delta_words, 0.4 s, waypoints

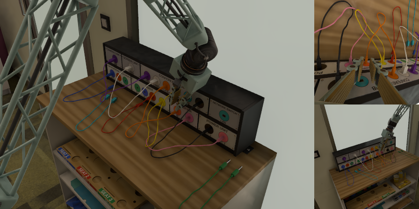R 77 683 1031, -18 90 39, -63 -41 66, 21. Base. Camera 817, 0 56 83, 100 0 0

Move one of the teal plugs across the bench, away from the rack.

R left 30 up 66 away 10 tipnear 3 ccw 4 tipright 3 open 7 B500500500
